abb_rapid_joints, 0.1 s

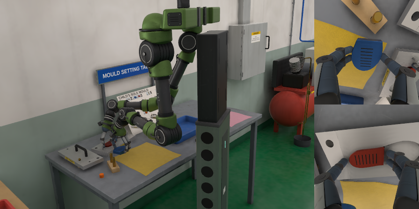R joints -14 18 70 38 -75 104, 573 -30 43, 2 -1 -100, -10 -99 0, 92, tips 0 -55 145, 12 53 146, -12 55 146. L joints -26 -14 113 -15 -61 -156, 411 86 78, 0 0 -100, 100 -9 0, 61, tips 0 39 145, 12 -38 147, -12 -40 147. Torso joints 769. Base. Camera -490 1416 833, 42 -86 -30, -90 -42 -5
T_ROB_R: MoveAbsJ [-14.2,18.1,70.1,38.0,-74.7,103.7], vmax, fine, tool0;
T_ROB_R: g_MoveTo 91.5;
T_ROB_R: Set_thumb [0.0,-54.5,145.2];
T_ROB_R: Set_index [11.5,53.5,146.3];
T_ROB_R: Set_middle [-11.5,54.7,146.5];
T_ROB_L: MoveAbsJ [-26.3,-14.0,112.7,-15.0,-61.5,-156.1], vmax, fine, tool0;
T_ROB_L: g_MoveTo 61.1;
T_ROB_L: Set_thumb [0.0,39.1,145.0];
T_ROB_L: Set_index [11.5,-38.2,146.5];
T_ROB_L: Set_middle [-11.5,-40.1,146.6];
Set_torso [769.1];
Set_base [0.0,0.0,0.0];

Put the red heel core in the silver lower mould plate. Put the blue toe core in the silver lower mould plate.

T_ROB_R: MoveAbsJ [-14.3,17.7,72.7,37.7,-76.5,105.1], vmax, fine, tool0;
T_ROB_R: Set_thumb [0.0,-54.7,145.2];
T_ROB_R: Set_index [11.5,54.7,146.2];
T_ROB_R: Set_middle [-11.5,53.9,146.5];
T_ROB_L: MoveAbsJ [-26.3,-14.0,112.8,-15.0,-61.6,-156.2], vmax, fine, tool0;
T_ROB_L: g_MoveTo 46.2;
T_ROB_L: Set_thumb [0.0,22.1,141.6];
T_ROB_L: Set_index [11.5,-25.1,144.5];
T_ROB_L: Set_middle [-11.5,-24.9,144.6];
